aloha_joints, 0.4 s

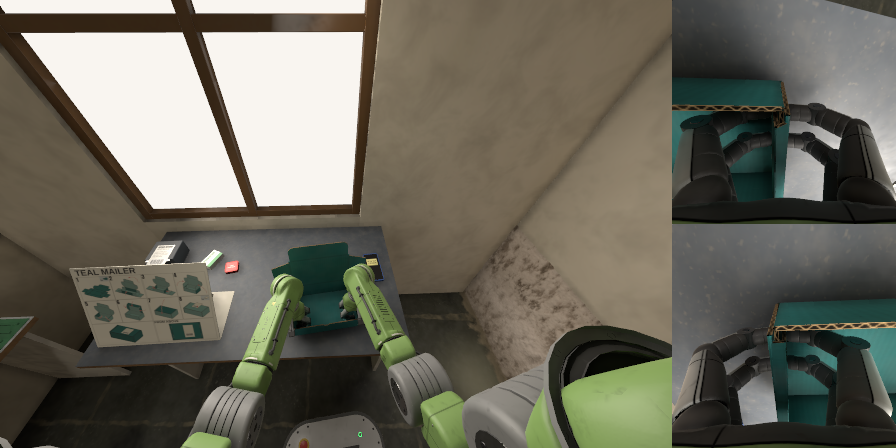R joints -9 -16 59 40 30 -99 -50, 467 -134 13, 0 0 -100, 0 100 0, 5, tips 18 -13 129, 18 8 129, -18 9 130, -18 -12 129. L joints -17 -13 51 46 29 -103 -39, 462 101 13, 1 6 -100, -3 100 6, 9, tips 18 7 125, 18 -19 128, -18 -19 128, -18 4 127. Torso joints 795. Base. Camera 112 -10 865, 70 -10 -70, -14 -99 0
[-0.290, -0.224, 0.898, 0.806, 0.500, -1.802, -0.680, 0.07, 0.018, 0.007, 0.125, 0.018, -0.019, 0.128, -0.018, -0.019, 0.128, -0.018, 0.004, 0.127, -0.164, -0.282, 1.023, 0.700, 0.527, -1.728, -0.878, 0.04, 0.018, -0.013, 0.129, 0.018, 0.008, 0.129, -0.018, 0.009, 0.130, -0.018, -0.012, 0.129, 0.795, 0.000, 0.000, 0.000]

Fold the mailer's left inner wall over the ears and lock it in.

[-0.295, -0.217, 0.889, 0.801, 0.499, -1.793, -0.687, 0.00, 0.018, 0.006, 0.124, 0.018, -0.008, 0.122, -0.018, -0.009, 0.122, -0.018, -0.013, 0.116, -0.167, -0.302, 1.060, 0.709, 0.546, -1.768, -0.859, 0.10, 0.018, -0.016, 0.130, 0.018, 0.012, 0.129, -0.018, 0.012, 0.130, -0.018, -0.016, 0.129, 0.795, 0.000, 0.000, 0.000]
